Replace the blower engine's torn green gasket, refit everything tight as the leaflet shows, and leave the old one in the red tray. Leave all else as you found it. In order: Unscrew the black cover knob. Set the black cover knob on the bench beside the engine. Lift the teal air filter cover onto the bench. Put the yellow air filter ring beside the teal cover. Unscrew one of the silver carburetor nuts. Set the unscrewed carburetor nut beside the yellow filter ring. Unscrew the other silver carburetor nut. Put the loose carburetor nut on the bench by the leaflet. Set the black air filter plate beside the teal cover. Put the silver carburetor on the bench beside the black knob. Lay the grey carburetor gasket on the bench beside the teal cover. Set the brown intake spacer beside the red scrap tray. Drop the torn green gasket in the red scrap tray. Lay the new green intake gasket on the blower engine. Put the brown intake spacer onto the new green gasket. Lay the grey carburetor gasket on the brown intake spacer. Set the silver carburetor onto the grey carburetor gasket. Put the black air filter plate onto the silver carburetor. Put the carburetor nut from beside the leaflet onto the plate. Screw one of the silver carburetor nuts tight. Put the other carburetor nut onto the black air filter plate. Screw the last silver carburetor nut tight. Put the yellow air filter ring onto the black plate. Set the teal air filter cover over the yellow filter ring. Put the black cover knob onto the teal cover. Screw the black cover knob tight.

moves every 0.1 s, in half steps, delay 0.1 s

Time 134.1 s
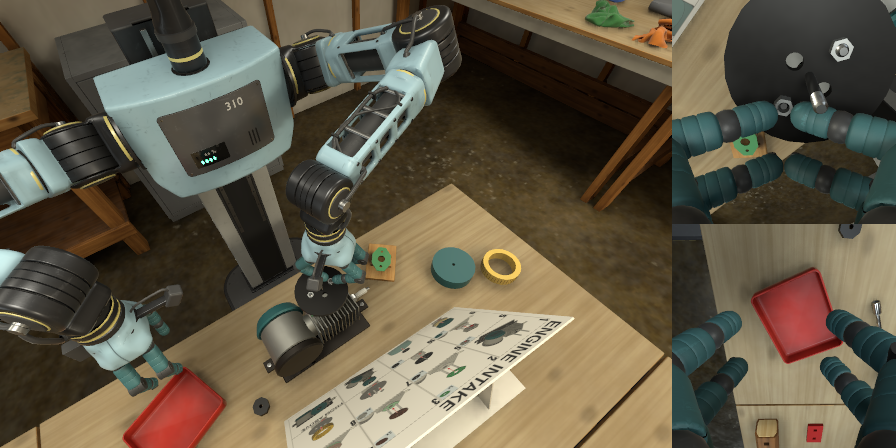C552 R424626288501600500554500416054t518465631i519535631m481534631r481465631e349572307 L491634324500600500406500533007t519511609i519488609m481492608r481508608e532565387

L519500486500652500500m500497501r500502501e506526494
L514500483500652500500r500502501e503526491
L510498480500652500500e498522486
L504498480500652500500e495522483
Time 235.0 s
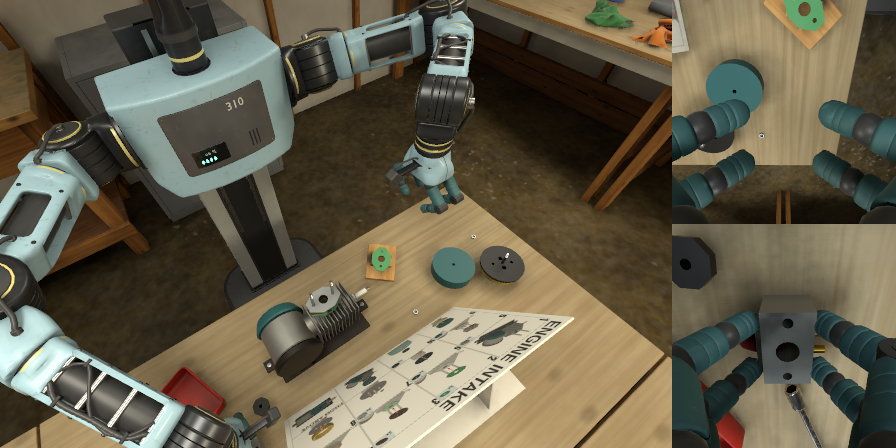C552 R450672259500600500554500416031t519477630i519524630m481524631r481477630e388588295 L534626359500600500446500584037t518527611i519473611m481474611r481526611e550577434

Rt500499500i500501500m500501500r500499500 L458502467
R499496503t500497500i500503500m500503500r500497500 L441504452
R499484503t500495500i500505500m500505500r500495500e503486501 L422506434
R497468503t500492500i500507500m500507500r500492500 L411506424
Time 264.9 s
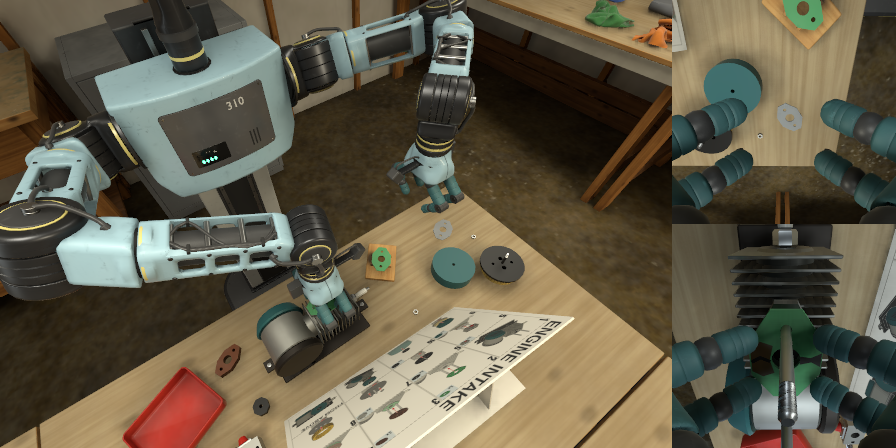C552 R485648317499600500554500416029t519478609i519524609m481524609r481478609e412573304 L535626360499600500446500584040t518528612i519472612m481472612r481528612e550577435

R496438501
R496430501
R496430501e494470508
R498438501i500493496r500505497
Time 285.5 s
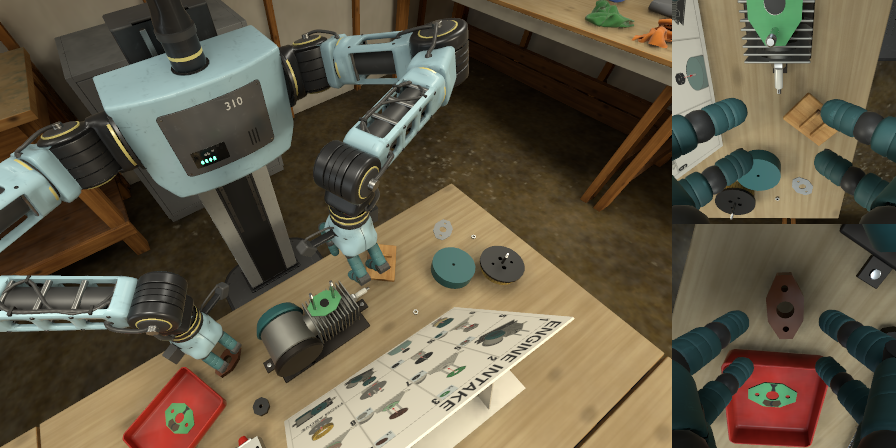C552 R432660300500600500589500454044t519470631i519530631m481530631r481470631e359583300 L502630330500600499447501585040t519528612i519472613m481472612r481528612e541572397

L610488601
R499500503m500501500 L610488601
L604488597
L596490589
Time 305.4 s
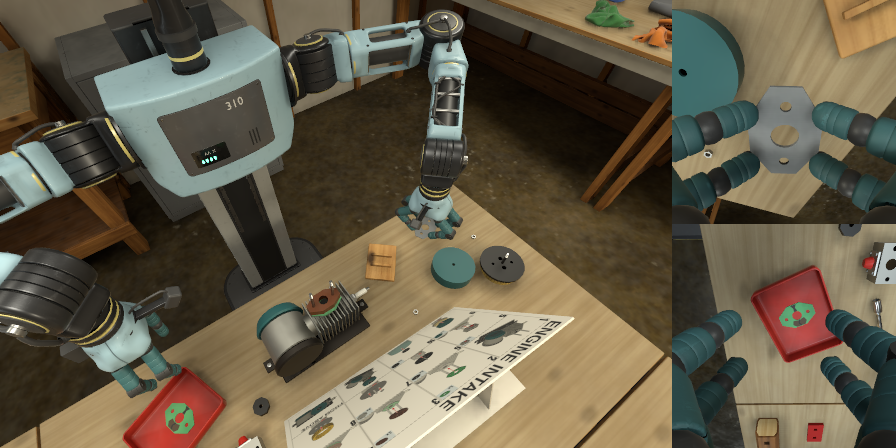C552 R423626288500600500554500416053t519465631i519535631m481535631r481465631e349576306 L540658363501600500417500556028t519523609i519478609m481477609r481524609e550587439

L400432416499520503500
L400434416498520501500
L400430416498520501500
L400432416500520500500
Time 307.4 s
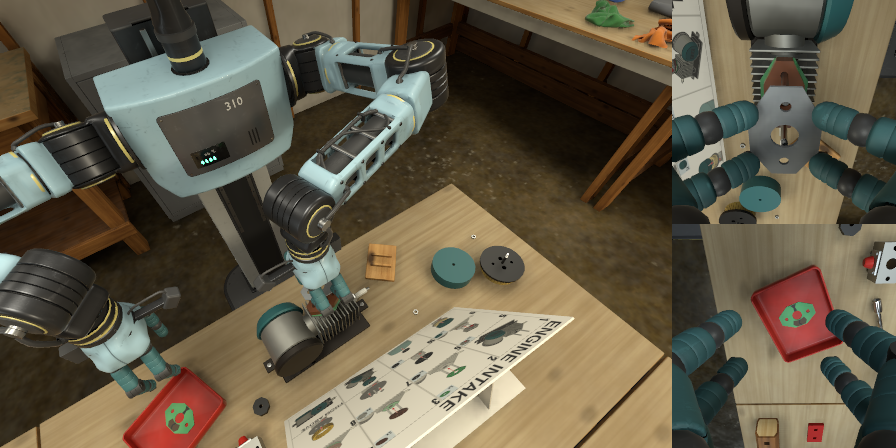C552 R423626288500600500554500416053t519465631i519535631m481535631r481465631e348576306 L484632316500600500445500583028t519523609i519478609m481477609r481524609e528573379

L501500504
hold
L501500504
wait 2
L501504504
L504510505
L504516505500498500500
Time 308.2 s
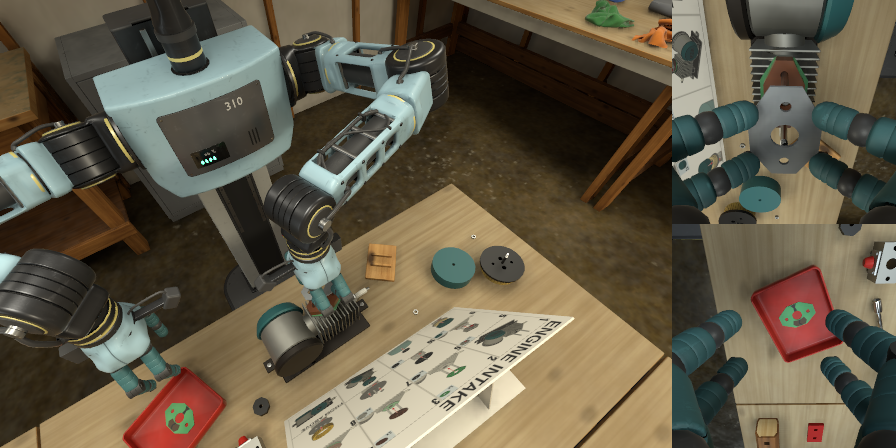C552 R423626288500600500554500416053t519465631i519535631m481535631r481465631e348576306 L485633317500600500445500583028t519523609i519478609m481477609r481524609e529573379

L501516504
L501512504
hold
hold
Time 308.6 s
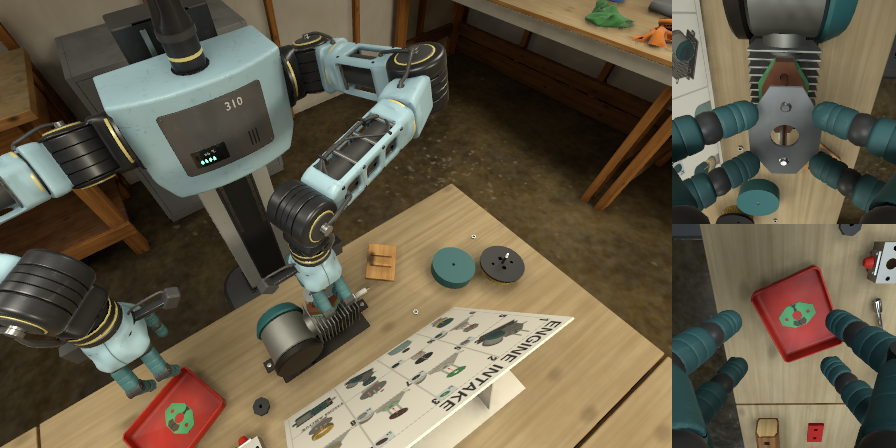C552 R423626288500600500554500416053t519465631i519535631m481535631r481465631e348576306 L485635317500600500444500583028t519523609i519478609m481477609r481524609e529574379

hold
L501504502
L501512502
L501516502500502500500
L501518502
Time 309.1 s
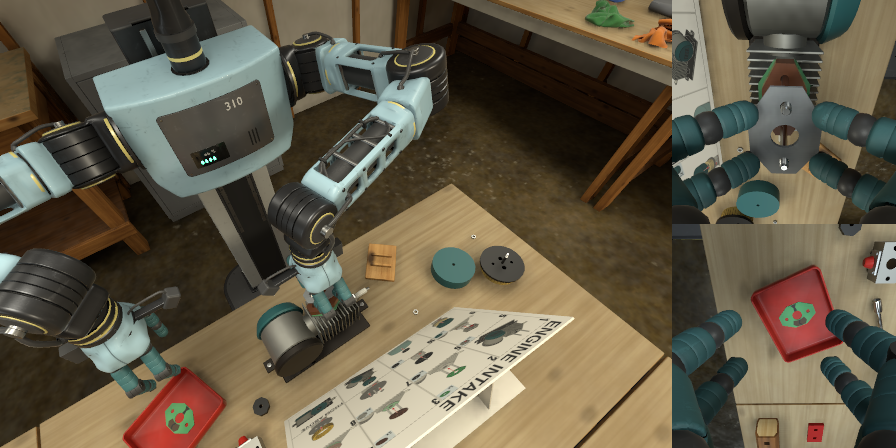C552 R423626288500600500554500416053t519465631i519535631m481535631r481465631e348576306 L485636317500600500444500583028t519523609i519478609m481477609r481524609e529575379

hold
L499508504
hold
hold
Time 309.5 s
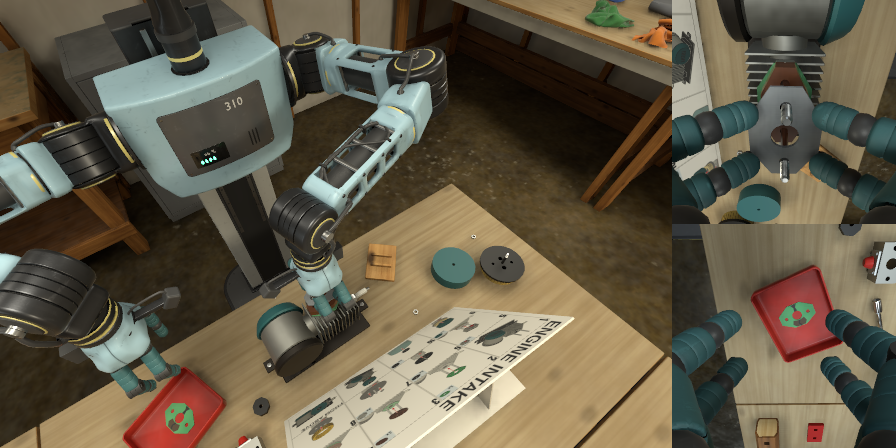C552 R423626288500600500554500416053t519465631i519535631m481535631r481465631e348576306 L485638317500600501445500583028t519523609i519478609m481477609r481524609e529576379

hold
L501508502
L501518504
L501530504
L501538504
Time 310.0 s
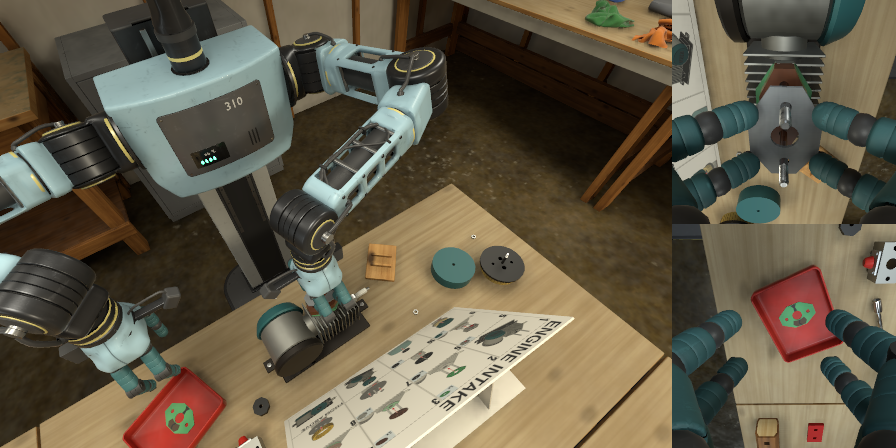C552 R423626288500600500554500416053t519465631i519535631m481535631r481465631e348576306 L485640317500600501445500583028t519523609i519478609m481477609r481524609e529576379

L501536504
L502528506
L501516504
hold
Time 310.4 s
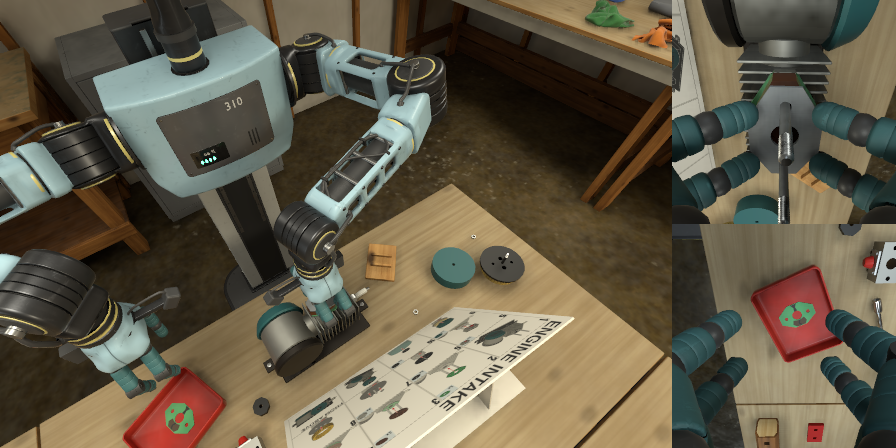C552 R423626288500600500554500416053t519465631i519535631m481535631r481465631e348576306 L485646317500600501445500583028t519523609i519478609m481477609r481524609e529579378

hold
hold
R507508496 Lt500497499i500505498m500504498r500496499
R519518486 Lt500501500i500501500m500500501r500501500
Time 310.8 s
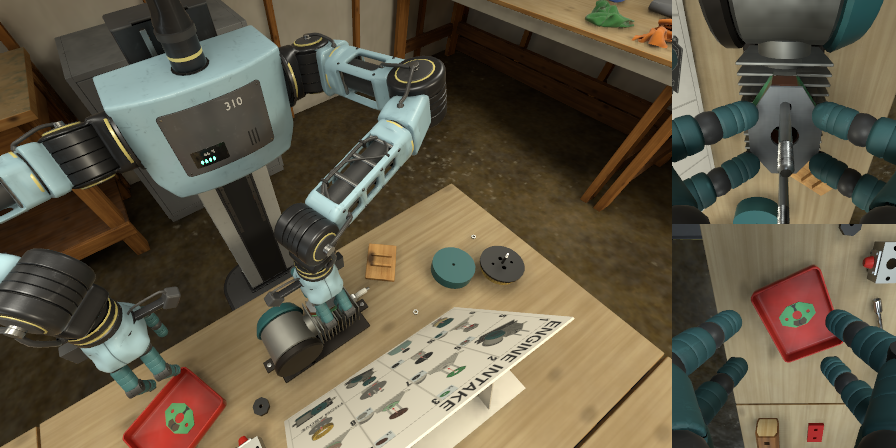C552 R423626288500600500554500416053t519465631i519535631m481535631r481465631e348576306 L485646317500600500445500583028t519523609i519478609m481477609r481524609e529580378

R534538468 Lt500502500i500498500m500498500r500502500
R549554451 Lt500503501i500496500m500497501r500503501
R563570436 Lt500503502i500494502m500496502r500503502
R573580426e590508465 L501496504i500494503r500502502
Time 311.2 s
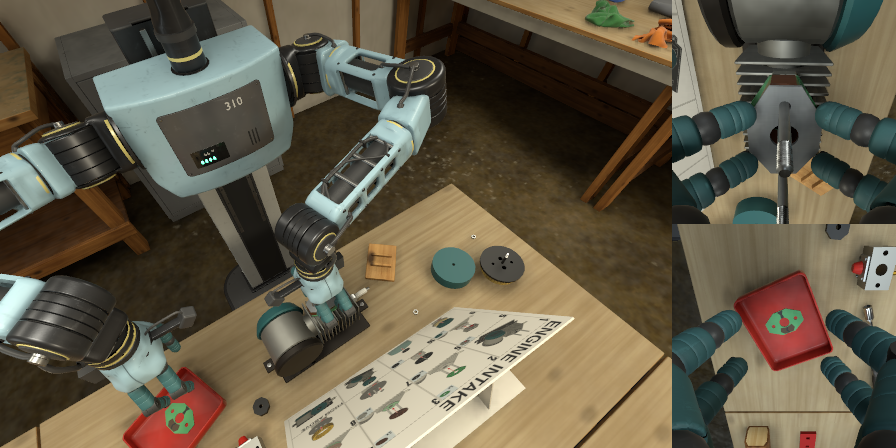C552 R428633282500600501554501416053t519465631i519535631m481535631r481465631e353576303 L485646317500600500445500583032t519525610i519476609m481475610r481526610e529580378

R578586423e600516466 L501486502i500497502
R578588421e606522470 L501472504
R575584426 L504446505t500501500
R567576433 L511426513
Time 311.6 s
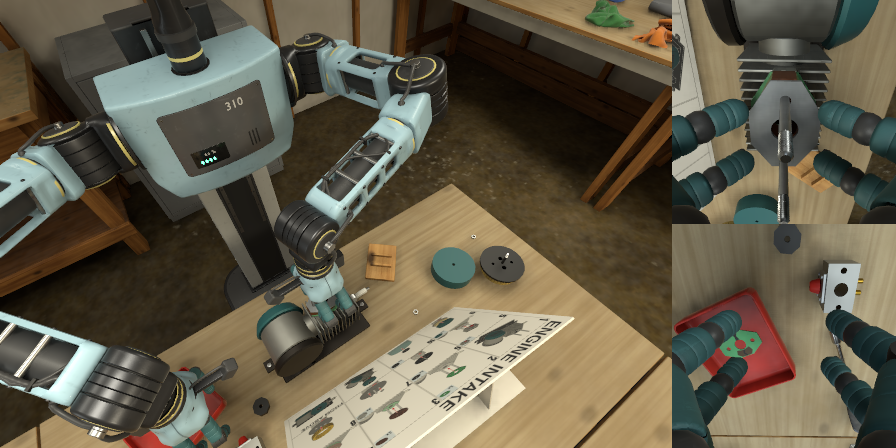C552 R441647268499600502554502416054t519465631i519535631m481535631r481465631e369578297 L485644317500600500445500583037t519526611i519473612m481473611r481527611e529579378

R553560448 L533416531e525462538
R538542463496502499500 L557422553e543464564
R523522480 L580442573e556474583
L592462586e563490598
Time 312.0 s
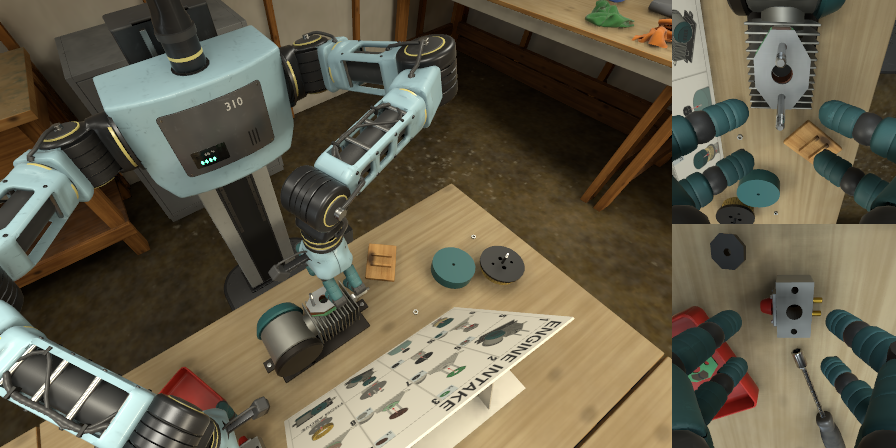C552 R449656260499600501554501416054t519465631i519535631m481535631r481465631e383583295 L491631322500600500445500583038t519527611i519473612m481473611r481527611e533573384

R504500501497500499500 L598478590e561500605
R501500502 L601486592e554506609
L601490592
L601492592503502501500
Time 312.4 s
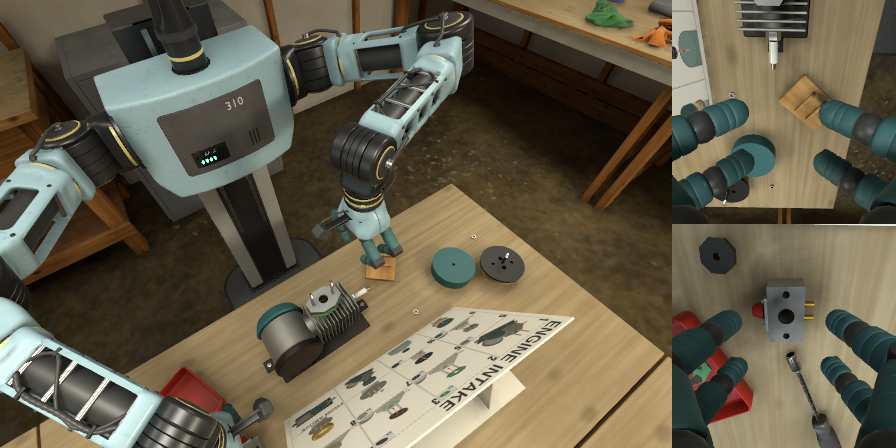C552 R450657259500600500554500416054t519465631i519535631m481535631r481465631e385584295 L507627336500600499445501583038t519527611i519473612m481473611r481527611e543572401

L601494592
L601494592
L594494585
L584494578
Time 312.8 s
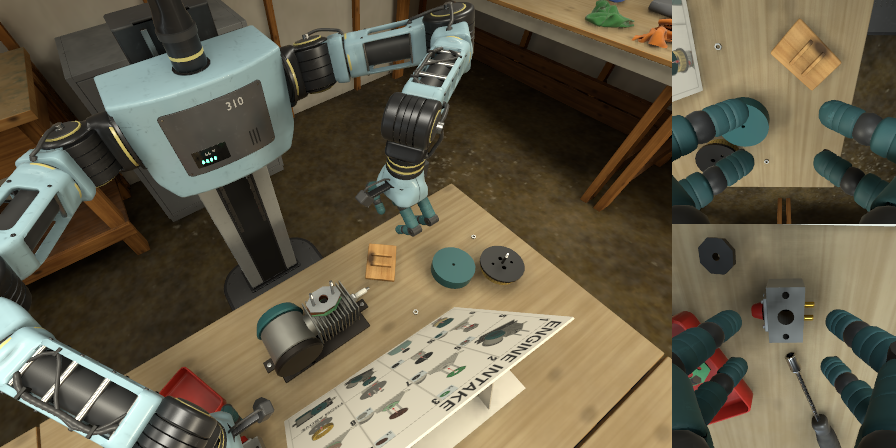C552 R450657259500600500554500416054t519465631i519535631m481535631r481465631e384584295 L524626350499600499446500584038t519527611i519473612m481473611r481527611e549576420

L564496562
L543496543
L524498524
hold
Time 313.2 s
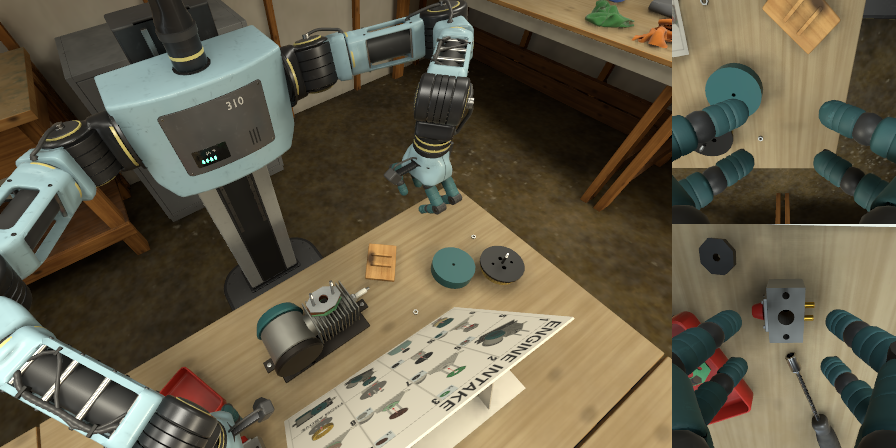C552 R450657259500600500554500416054t519465631i519535631m481535631r481465631e385584295 L534626360499600500446500584038t519527611i519473612m481473611r481527611e550579434

hold
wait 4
R496498501 L496498501
hold
hold
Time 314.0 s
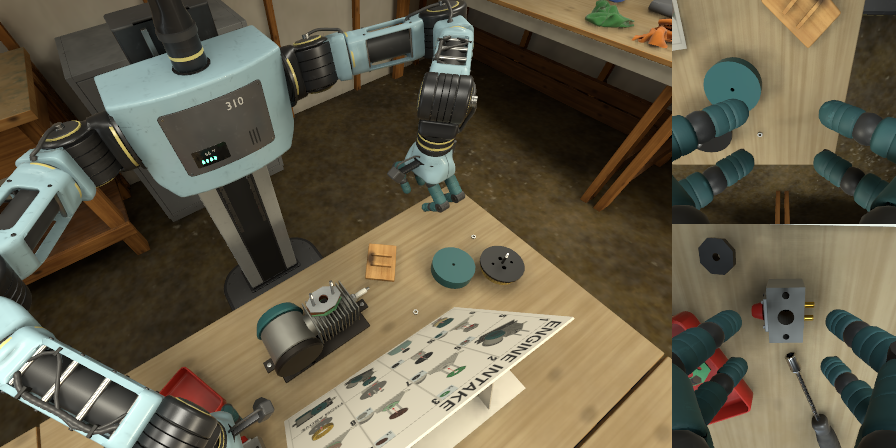C552 R450657259500600500554500416054t519465631i519535631m481535631r481465631e385584295 L535626360499600500446499584038t519527611i519473612m481473611r481527611e550580435

hold
hold
R499508503 Lt500512511i500487513m500487513r500513513
R499520503 Lt500522519i500479519m500478519r500521519
R499538503 Lt500530517i500475517m500474517r500525517
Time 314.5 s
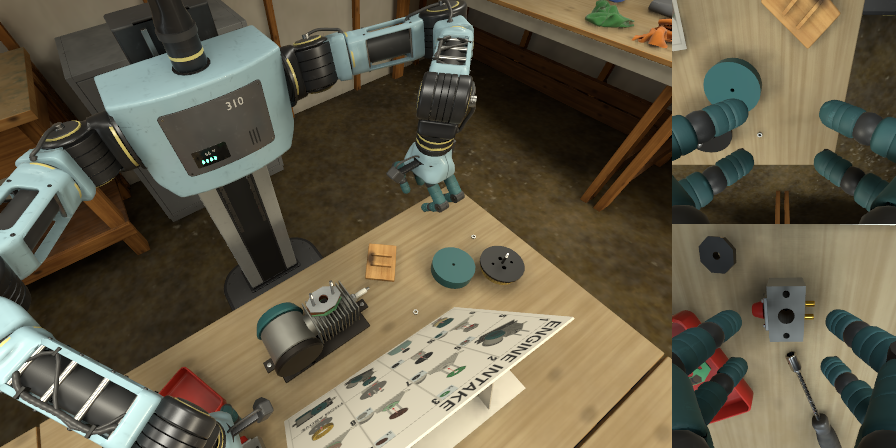C552 R450657259500600500554500416054t519465631i519535631m481535631r481465631e384584295 L535626360499600500446499584042t519529614i519470614m481471614r481529614e550579435

R498554501 Lt500521509i500482509r500518509
R498560501 Li500486503m500487503r500514503
R498558501
R499544503
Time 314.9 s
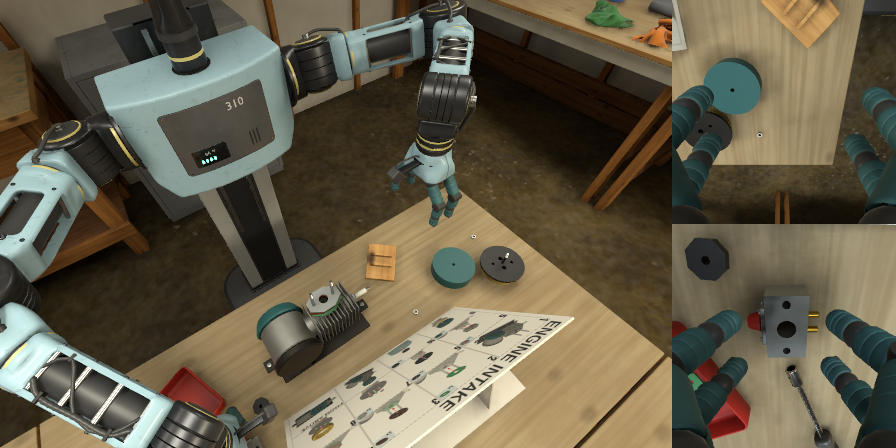C552 R450665259500600500554500416054t519465631i519535631m481535631r481465631e386588295 L535626360499600500446499584097t519558631i519445631m481445631r481555631e550579435

R499532503 Lm500498500
hold
hold
hold
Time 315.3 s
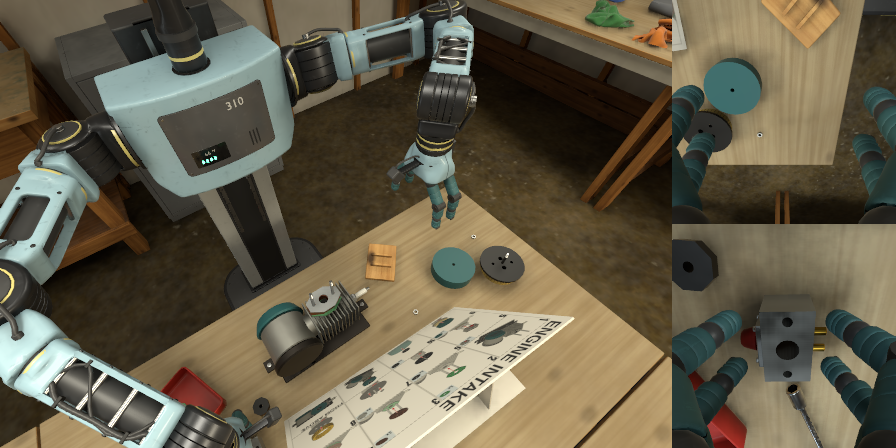C552 R450671259500600500554500416054t519465631i519535631m481535631r481465631e387591295 L535626360499600500446499584102t519559631i519441631m481441631r481559631e550579435

hold
Rt500506500i500494500m500494500r500506500
Rt500512500i500488500m500488500r500512500
Rt500512500i500488500m500488500r500512500
Rt500503499i500495499m500495499r500505499
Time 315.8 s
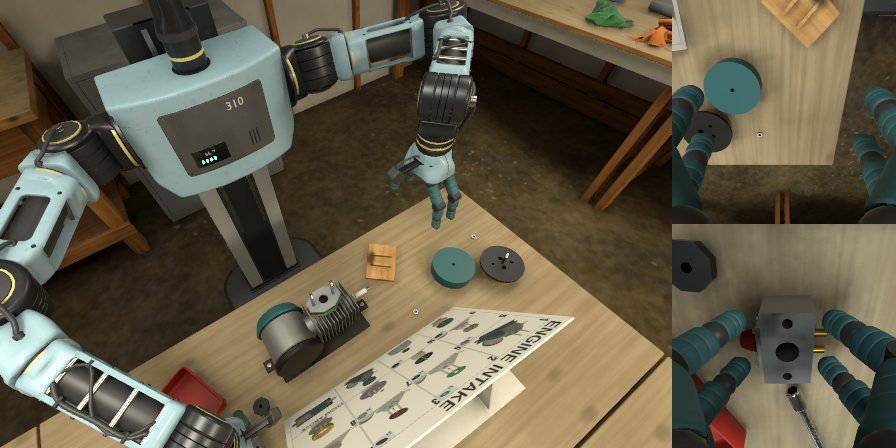C552 R450672259500600500554500416044t519470631i519530631m481531632r481469632e387591295 L535626360499600500446499584102t519559631i519440631m481441631r481559631e550579435

Rt500509497i500485495m500485495r500515495
Rt500517494i500473490m500473490r500526490
Rt500522492i500468486m500468486r500532486
R498490501i500472488m500468486
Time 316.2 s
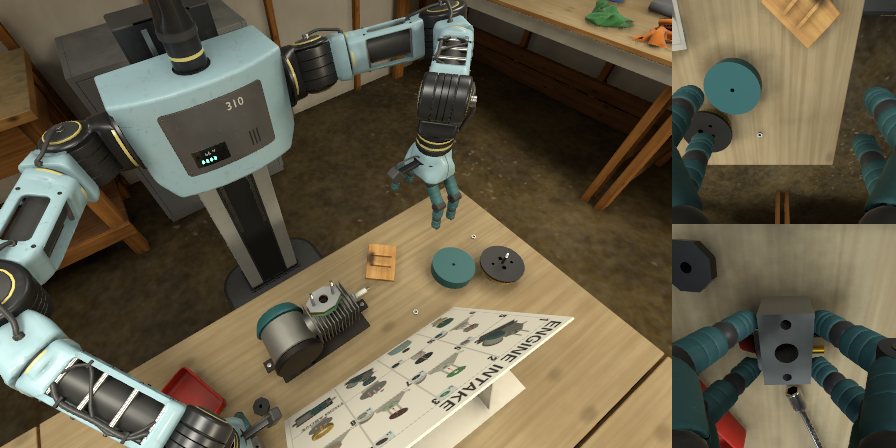C552 R450672259500600500554500416029t519477630i519522630m481525631r481476631e387591295 L535626360499600500446499584102t519559631i519440631m481441631r481559631e550579435

R498478501t499519493e499486498
R499458503e496474501
R499444503 Le499494498
R499442503
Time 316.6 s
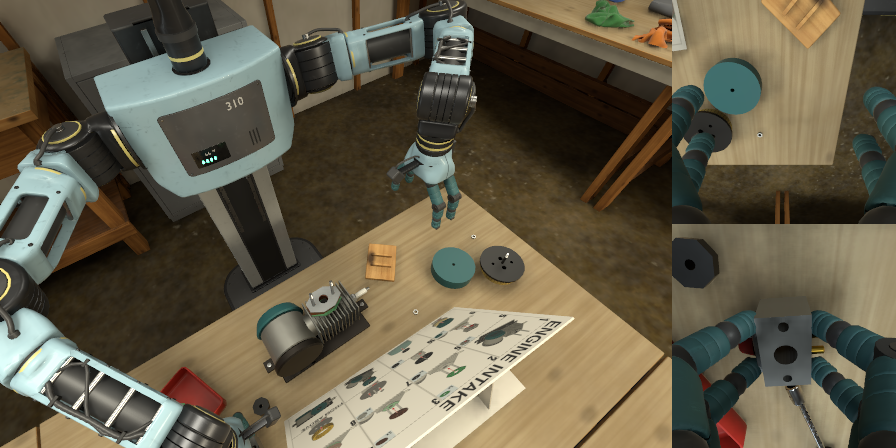C552 R450669259500600500554500416028t519478630i519522630m481524631r481476631e386589295 L535626360499600500446499584102t519559631i519440631m481441631r481559631e550579435

R499452503
R496470501
R498484501
hold
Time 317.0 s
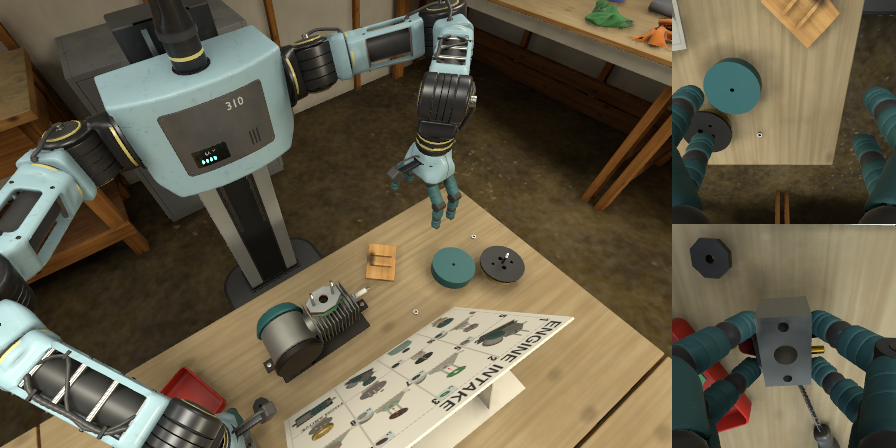C552 R450661259500600500554500416028t519478630i519522630m481524631r481476631e385585295 L535626360499600500446499584102t519559631i519440631m481441631r481559631e550579435

hold
hold
R501486508
R504474513
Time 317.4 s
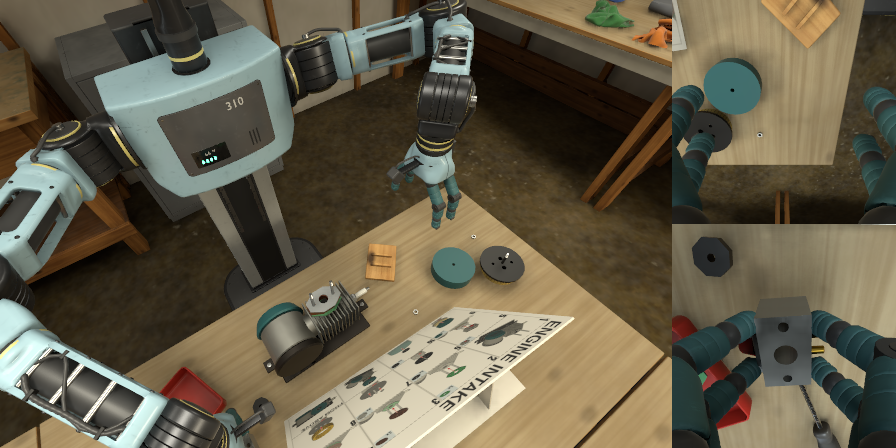C552 R450660259500600500554500416028t519478630i519522630m481524631r481476631e385585295 L535626360499600500446499584102t519559631i519440631m481441631r481559631e550579435

R512450524
R518430536
R527412550
R535404564500502500500
